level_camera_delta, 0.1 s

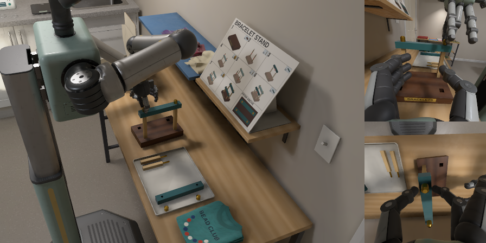R -144 898 1251, 6 100 6, -44 -3 90, 28, tips 0 -24 144, 23 102 130, 0 22 146, -23 100 131. L -138 950 1406, 45 0 -89, -89 0 -45, 59, tips 0 39 145, 23 -38 147, 0 -38 147, -23 -37 147. Base. Camera 1113, 2 61 79, 100 -3 0

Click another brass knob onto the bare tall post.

R500494500501500501499t500500500i500500500m500500500r500503498 L500500500500500500501t500500500i500500500m500500500r500500500 B500500500
